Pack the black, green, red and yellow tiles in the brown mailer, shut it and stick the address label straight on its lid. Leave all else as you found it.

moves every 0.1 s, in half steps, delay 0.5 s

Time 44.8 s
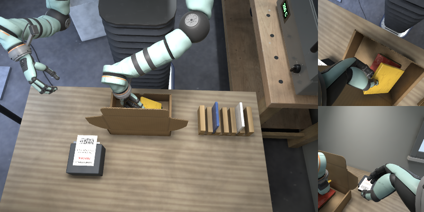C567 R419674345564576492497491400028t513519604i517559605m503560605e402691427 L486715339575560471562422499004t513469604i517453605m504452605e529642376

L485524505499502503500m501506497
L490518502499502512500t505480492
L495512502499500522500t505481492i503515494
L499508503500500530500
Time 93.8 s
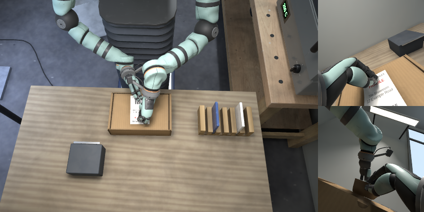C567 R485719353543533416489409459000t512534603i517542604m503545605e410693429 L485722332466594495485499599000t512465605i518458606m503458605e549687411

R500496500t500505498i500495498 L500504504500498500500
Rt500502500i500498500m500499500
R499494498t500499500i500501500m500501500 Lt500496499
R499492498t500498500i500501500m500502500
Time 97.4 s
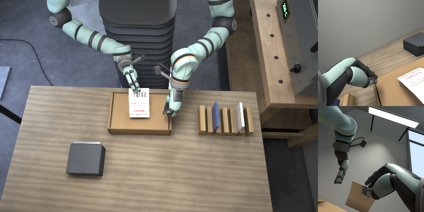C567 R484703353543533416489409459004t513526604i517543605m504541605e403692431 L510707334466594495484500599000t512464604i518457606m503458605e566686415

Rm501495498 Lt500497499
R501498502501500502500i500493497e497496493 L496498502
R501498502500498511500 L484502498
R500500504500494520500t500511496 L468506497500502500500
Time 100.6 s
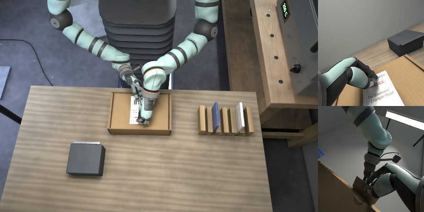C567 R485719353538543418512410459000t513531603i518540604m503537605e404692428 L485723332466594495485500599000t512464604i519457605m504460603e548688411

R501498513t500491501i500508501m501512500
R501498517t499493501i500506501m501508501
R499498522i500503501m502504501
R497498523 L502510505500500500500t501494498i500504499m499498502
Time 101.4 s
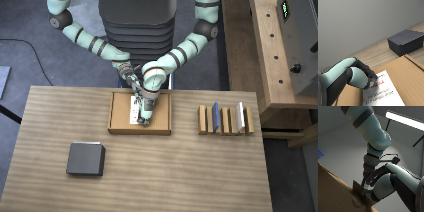C567 R485718354538543418512410459021t512518604i517552605m502552605e404692429 L485723332466594495485500599000t512465604i518457605m504461602e548688411

Rt500506500
Rt500505500 Li495506497
Lt501490496
R489494496502500499500e487492490 L502500505
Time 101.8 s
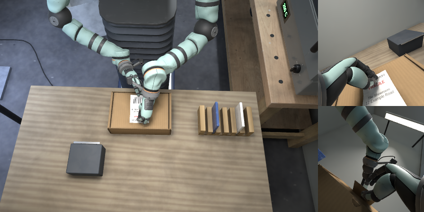C567 R484717358538542418512410459024t512517605i518553605m503553605e403693431 L485723333466594495485500599000t513463603i519459605m504461601e548688411

R470486487504500500500 L502486514t502489496i498509496
R446476478506500499500 L501480528t502489495
R425468470508500499500 L501486546
R412464465509500500500 L501498550t501499500i498502499m500498502
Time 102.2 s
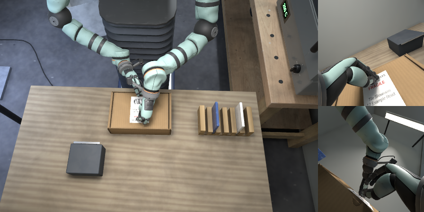C567 R484718357538543418512410459018t513523605i518553605m503553605e403693431 L485723332466594495485500599000t513459603i521461605m504463601e548688411

R409464464509500500500 L501514537t501498500i497502499e513508520
R409462462511500500500 L502516519t501498500e510502509
R410462459511500500500 L501508506t502493497i498507497m500501500
R412464460511500500500 L501504493t502496498i499506498m500500501
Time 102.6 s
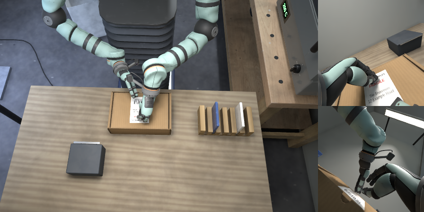C567 R478715354538545419512411456016t513525605i518553605m503553605e396690430 L485722335466594495485500599000t512458603i520460605m504461603e549689413

R413466462511500500500e441434487 L500504476t500502500i500501500m500498502
R424468468508500499500e453440488 L501500462t500503500m499496503
R443476475506502499500 L501500458t499504500i501499501m499495504
R467484484 L501500462t500500499i500502499m499496503
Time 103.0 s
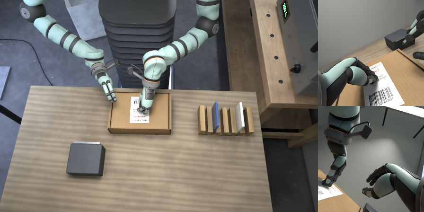C567 R458708346538552423512415449016t513525605i518553605m503553605e379680427 L485723343466594494485501599000t512458603i518459605m504461603e551691419

R487492495 L502500471t501493497i499506498m500497502
R500496500 Lt501488495i498509496m500498501
L502500505t502488495
L502500525
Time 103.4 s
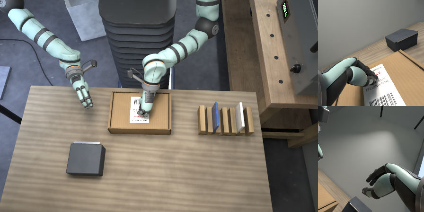C567 R439701338539557428512419442016t513525605i518553605m503553605e367666425 L485723338466594495485500599000t512460603i519458605m504463602e550690415

L503502545t502490496i497506497m500500501
L503502556
L502502558t502491497
L503504556t502489495i497508496m500501500e514514537
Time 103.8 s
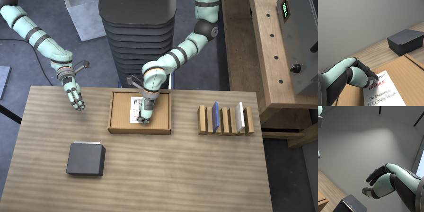C567 R434700336538558428512420441016t513525605i518553605m503553605e365663425 L485723332466594495485500599000t512460602i519461605m504464601e549688411

L502504554t502489495
L503504547t502493497i499506498m500500501
L503504536t501502500i502501500m500498503
L502502523t501503500i502500500
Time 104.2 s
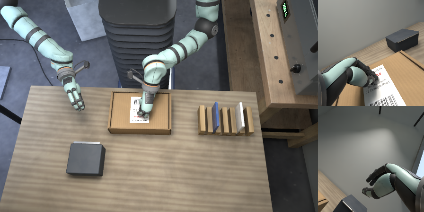C567 R434700336538558428512420441016t513525605i518553605m503553605e365663425 L485723340466594495485500599000t512458602i519461604m504462602e550691417

Lt500504500i501500500m499497503
L500496504t499503500i501499501
L501482502t499502500
L501476502t498502499i501499500
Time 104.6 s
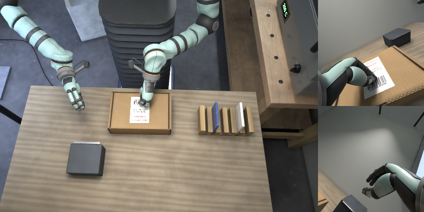C567 R434700336538558428512420441016t513525605i518553605m503553605e365663425 L485724351466594494485501599000t511457602i516460605m503461602e553694426

L501484502i501499500
Lt498503500
Lt498503500i501498501
hold
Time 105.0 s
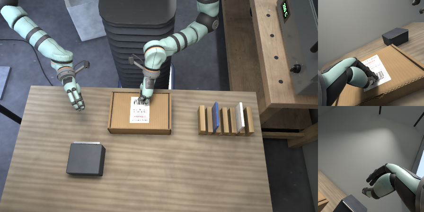C567 R434700336538558428512420441016t513525605i518553605m503553605e365663425 L485724354466594495485500599000t512459602i519460605m503462603e553695428

Lt497503500
hold
L504498500
R503496503
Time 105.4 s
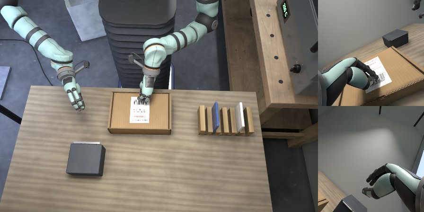C567 R434700336538558428512420441016t513525605i518553605m503553605e365663425 L485721354466594495485500599000t512460601i520459605m503462603e552695428

hold
R503498501
hold
Rt500498500i500503500m500503500 L503494503
Rt500492500i500509500m500509500 L508472503t497508502i501496501m499492502
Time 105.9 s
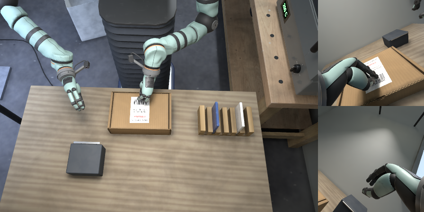C567 R434700336538558428512420441016t513525605i518553605m503553605e365663425 L485721354466594495485500599000t512460600i521457606m503461604e552695428

Rt500487500i500514500m500514500 L517450499t497520503i501485503m498482503e507496490
Rt500486500i500514500m500514500 L542438490499502503500t497527502i500477502m499477502
Ri500509500m500509500 L565434480497502503500t499522501i500480501m500481500
L582438472495502504500t501513500i499488499m501489499
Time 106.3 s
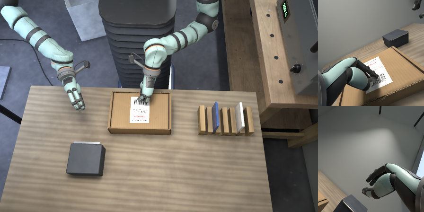C567 R435700336538558428512420441016t513525605i518553605m503553605e365663425 L486721354466594495485500599000t512461600i521457606m503461604e552695428

L591448468495504504500t502505500i498493498m502495499
L592452465496504506500t502501501e573470487
L588454467494502507500i498498498
L572462474495502504500
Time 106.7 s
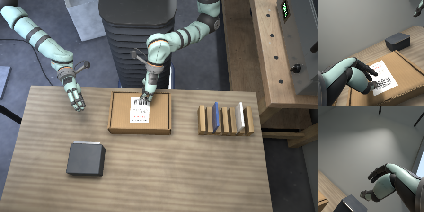C567 R435700336538558428511420441039t513514605i518566605m503566605e365663425 L490712353466594495485500599018t509476603i522446608m501445607e555694426

L549472482496502502500
L523484492498500501500
L506494499t501499501
Lt502499501i499501500
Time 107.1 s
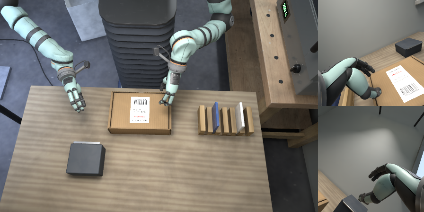C567 R435700336538558428512420441048t513509605i518570605m503570605e365663425 L509700346462592493488503599041t511488603i520435607m503434606e568689424

hold
Li499501499
Li500500499
hold
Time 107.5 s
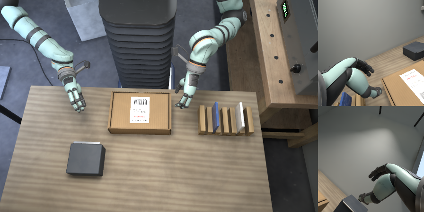C567 R435700336538558428512420441048t513509605i518570605m503570605e365663425 L520694341459591491489505599041t511488604i519434606m503434606e577685423

hold
hold
hold
hold
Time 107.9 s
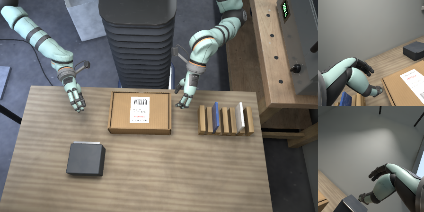C567 R435700336538558428512420441048t513509605i518570605m503570605e365663425 L520694341460591491489505599040t513487605i518435606m503434606e577685423

hold
hold
hold
hold
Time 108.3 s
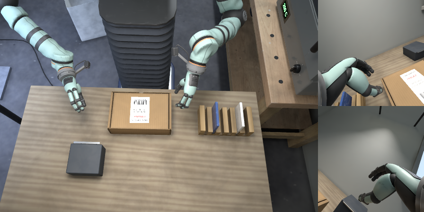C567 R435700336538558428512420441048t513509605i518570605m503570605e365663425 L520694341460591491489505599040t513487605i518435605m503434606e577685423

done
